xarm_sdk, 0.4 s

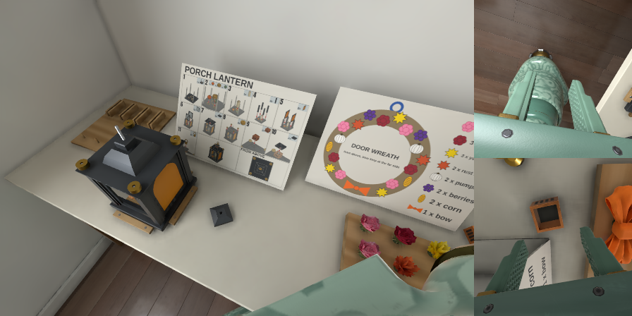R 92 -693 93, 1 1 -100, -84 54 0, 63. L 298 369 198, 0 -1 -100, 77 -63 0, 40. Base. Head -20 51. Camera 147 -27 581, 59 -22 -78, -35 -94 0
right.set_servo_cartesian([92.1, -693.0, 92.7, -180.0, 1.0, -122.4])
right.set_gripper_position(487)
left.set_servo_cartesian([298.4, 369.2, 198.4, 179.8, 0.3, 50.7])
left.set_gripper_position(310)
base.move(0.0, 0.0, 0.0)
head.move(-20.5, 51.0)

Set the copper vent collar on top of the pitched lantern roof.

right.set_servo_cartesian([86.6, -702.4, 63.4, -179.9, 0.5, -121.2])
left.set_servo_cartesian([298.8, 369.5, 198.3, 179.8, 0.3, 50.7])
head.move(-20.4, 51.0)
